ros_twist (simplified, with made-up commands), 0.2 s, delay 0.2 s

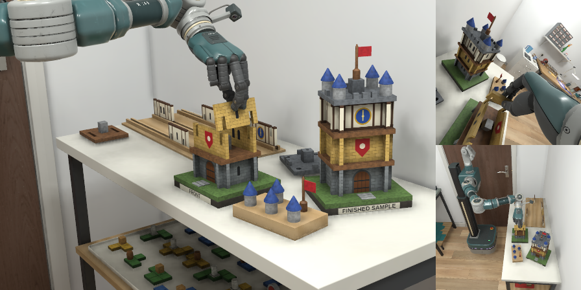R 551 -518 176, 1 -21 -98, -3 -98 21, 2, tips 15 37 125, 24 54 126, 7 55 125, -10 43 56, -22 42 51. Base. Camera -111 -1461 438, 53 80 -28, 83 -56 -4

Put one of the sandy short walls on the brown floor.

twist: {linear: {x: -0.002, y: 0.000, z: -0.026}, angular: {x: 0.00, y: 0.00, z: 0.00}}
gripper: {position: 0.000}
thumb: {thumb_x: 0.000, thumb_y: 0.000, thumb_z: 0.000}
index: {index_x: 0.000, index_y: 0.000, index_z: 0.000}
middle: {middle_x: 0.000, middle_y: 0.000, middle_z: 0.000}
ring: {ring_x: 0.000, ring_y: 0.000, ring_z: 0.000}
little: {little_x: 0.000, little_y: 0.000, little_z: 0.000}
cmd_vel: {linear: {x: 0.000, y: 0.000}, angular: {z: 0.00}}
